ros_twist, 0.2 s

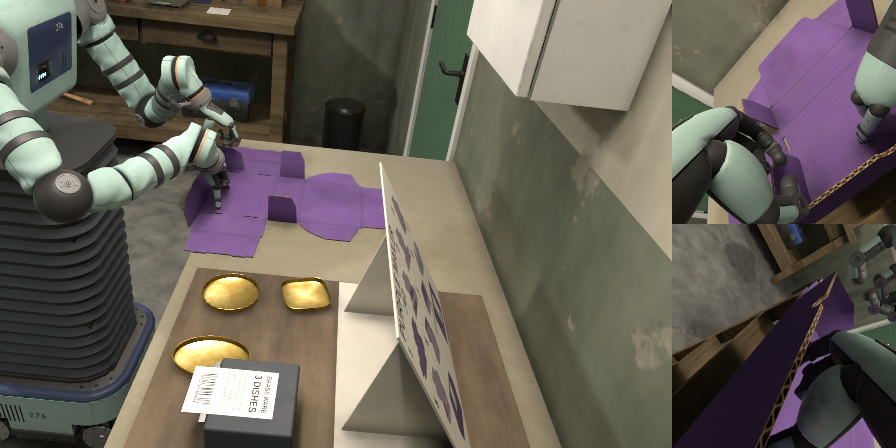R 476 -34 11, 25 2 -97, -1 100 2, 59, tips 13 -10 102, 13 87 104, 5 37 62. L 450 75 82, 1 0 -100, -100 -8 -1, 4, tips 13 -25 89, 16 -47 86, 5 -36 59. Base. Camera 718 -1155 657, 3 85 -53, 99 3 10

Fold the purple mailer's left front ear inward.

right_twist: {linear: {x: 0.000, y: -0.002, z: 0.000}, angular: {x: 0.00, y: 0.00, z: 0.00}}
right_gripper: {position: 0.045}
right_thumb: {thumb_x: 0.005, thumb_y: -0.001, thumb_z: 0.000}
right_index: {index_x: 0.000, index_y: 0.000, index_z: 0.000}
right_middle: {middle_x: 0.000, middle_y: 0.000, middle_z: 0.000}
left_twist: {linear: {x: 0.002, y: 0.214, z: 0.051}, angular: {x: -0.05, y: -0.40, z: -0.34}}
left_gripper: {position: 0.017}
left_thumb: {thumb_x: -0.003, thumb_y: 0.048, thumb_z: 0.014}
left_index: {index_x: -0.012, index_y: -0.063, index_z: 0.019}
left_middle: {middle_x: 0.000, middle_y: 0.000, middle_z: 0.006}
cmd_vel: {linear: {x: 0.000, y: 0.000}, angular: {z: 0.00}}
